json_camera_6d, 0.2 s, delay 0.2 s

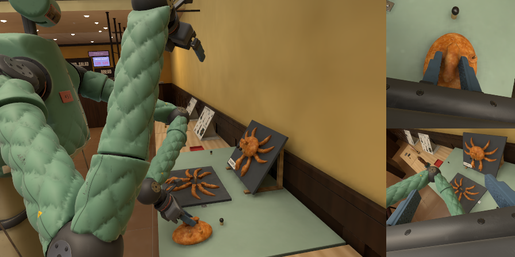R -27 -228 708, 29 21 93, 86 37 -35, 110. L -10 343 897, 69 62 38, 33 21 -92, 30. Camera 1469, -6 -97 -24
{"right": {"position": [-0.027, -0.228, 0.708], "rotation": [0.422, -0.904, 0.077, 0.859, 0.371, -0.353], "gripper": 0.110}, "left": {"position": [-0.010, 0.343, 0.897], "rotation": [0.648, -0.759, 0.055, 0.326, 0.211, -0.921], "gripper": 0.030}}

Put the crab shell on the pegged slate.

{"right": {"position": [-0.027, -0.228, 0.709], "rotation": [0.422, -0.903, 0.078, 0.859, 0.370, -0.354], "gripper": 0.110}, "left": {"position": [-0.009, 0.343, 0.897], "rotation": [0.649, -0.759, 0.055, 0.325, 0.211, -0.922], "gripper": 0.027}}
